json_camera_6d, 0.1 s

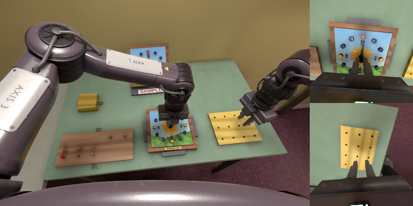R 360 69 611, 0 56 83, 31 79 -53, 23. L 69 88 656, 0 56 83, 100 -7 5, 12. Base. Head 0 56. Camera 659, 0 -56 -83
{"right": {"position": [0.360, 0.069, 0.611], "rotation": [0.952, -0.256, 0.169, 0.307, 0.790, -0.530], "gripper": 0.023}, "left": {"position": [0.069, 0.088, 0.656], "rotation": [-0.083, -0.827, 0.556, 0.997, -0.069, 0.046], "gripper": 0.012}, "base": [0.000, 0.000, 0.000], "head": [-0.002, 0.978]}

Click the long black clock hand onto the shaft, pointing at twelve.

{"right": {"position": [0.359, 0.069, 0.611], "rotation": [0.952, -0.256, 0.170, 0.307, 0.790, -0.530], "gripper": 0.023}, "left": {"position": [0.069, 0.094, 0.665], "rotation": [-0.083, -0.826, 0.557, 0.997, -0.069, 0.047], "gripper": 0.000}, "base": [0.000, 0.000, 0.000], "head": [-0.001, 0.978]}
